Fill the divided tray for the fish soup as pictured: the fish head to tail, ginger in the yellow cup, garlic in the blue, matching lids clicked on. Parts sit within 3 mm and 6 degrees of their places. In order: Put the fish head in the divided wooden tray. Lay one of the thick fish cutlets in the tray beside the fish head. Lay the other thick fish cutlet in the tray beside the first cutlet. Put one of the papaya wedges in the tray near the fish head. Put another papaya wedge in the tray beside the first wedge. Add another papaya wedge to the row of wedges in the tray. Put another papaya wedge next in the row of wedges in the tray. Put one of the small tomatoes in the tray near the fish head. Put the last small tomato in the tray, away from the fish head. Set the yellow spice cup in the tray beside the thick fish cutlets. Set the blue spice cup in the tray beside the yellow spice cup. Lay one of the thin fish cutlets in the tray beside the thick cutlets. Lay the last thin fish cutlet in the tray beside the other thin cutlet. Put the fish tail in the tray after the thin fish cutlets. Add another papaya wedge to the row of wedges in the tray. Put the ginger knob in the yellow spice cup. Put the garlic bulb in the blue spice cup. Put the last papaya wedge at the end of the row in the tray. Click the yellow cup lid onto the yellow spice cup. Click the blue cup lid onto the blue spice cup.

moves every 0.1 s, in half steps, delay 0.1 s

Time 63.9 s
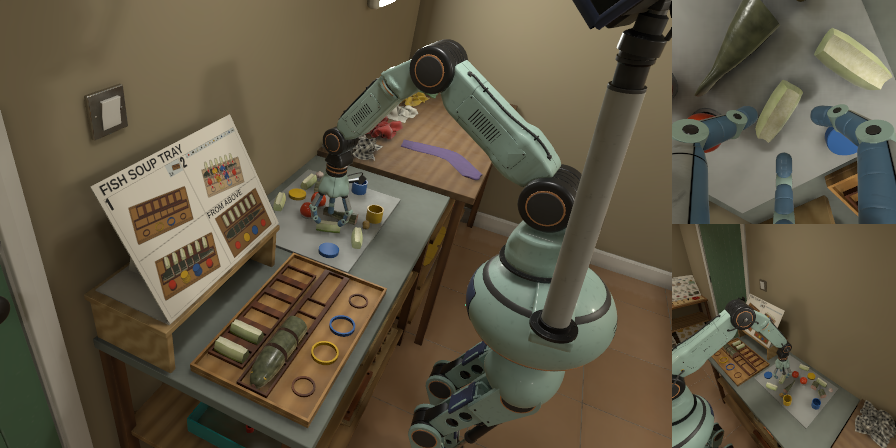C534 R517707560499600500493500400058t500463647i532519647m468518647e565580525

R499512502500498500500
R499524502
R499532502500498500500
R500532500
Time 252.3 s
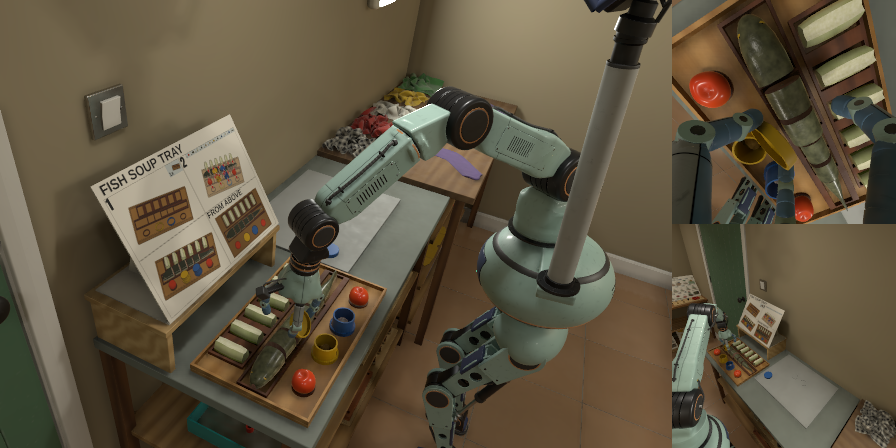C534 R497696441490599500487498599075t500469647i550529647m460526648e568589479

R503496540495488511500
R502498542494486513500
R504498543494486513500
R504498543494486513500
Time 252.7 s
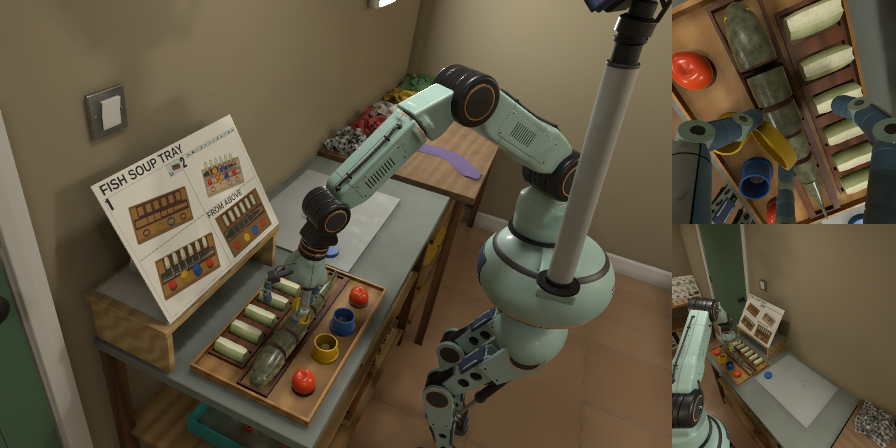C534 R497695450480598494476501597075t500469647i550529647m460526648e571580486

R503498540495486511500
R502500542495486511500
R503500540494486513500
R502500542494488513500
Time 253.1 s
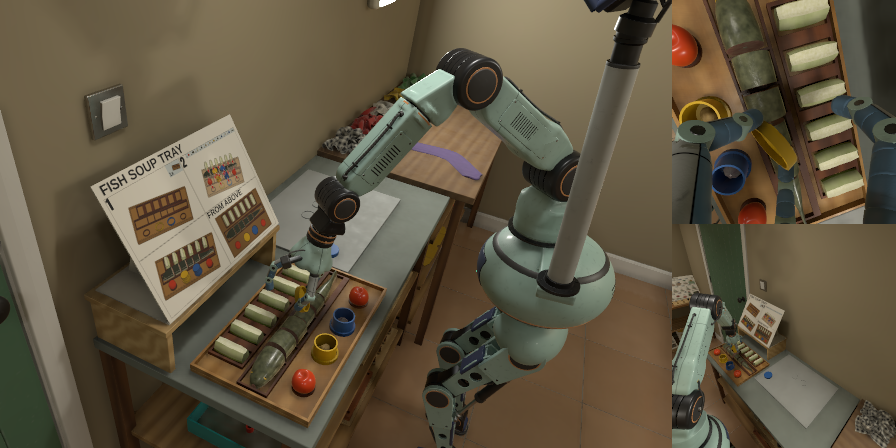C534 R497694458473595488467503594075t500469647i550529647m460526648e572575493

R502500542494488513500
R502500542494486513500
R502500542495486511500
R503502540497486512500
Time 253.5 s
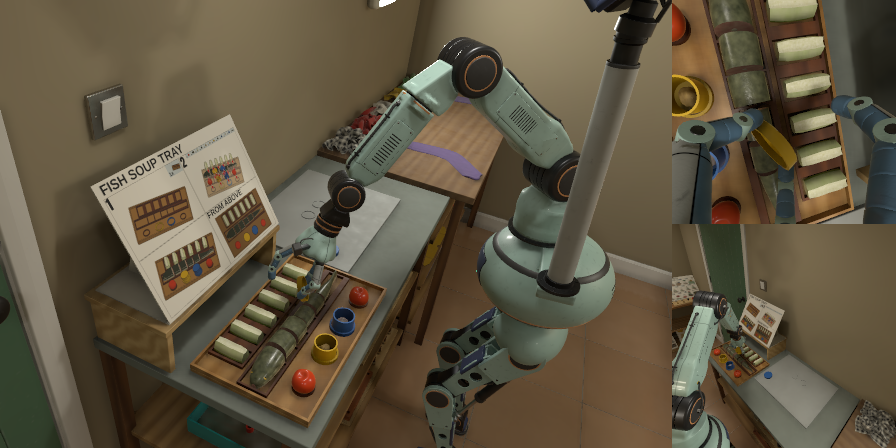C534 R498694468464591479456503590075t500469647i550529647m460526648e573571500

R502502536497488512500
R503502538495488509500
R503500540495486511500
R503500540494486513500
